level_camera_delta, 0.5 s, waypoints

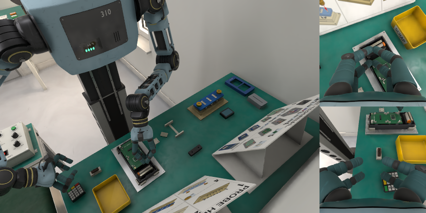R -364 676 318, 62 64 45, 58 0 -81, 34, tips 19 -25 110, 19 25 110, -19 25 109, -19 -25 109. L -95 673 356, 7 80 -60, -99 1 -11, 0, tips 19 6 131, 19 -7 131, -19 -8 131, -19 5 131. Base. Camera 741, -4 73 68, 100 6 0

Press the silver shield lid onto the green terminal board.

R646502588489468511501t500500501i500501499m500500500r500500500 L646487592501481501570t500536500i500463501m500465501r500538501 B500500500
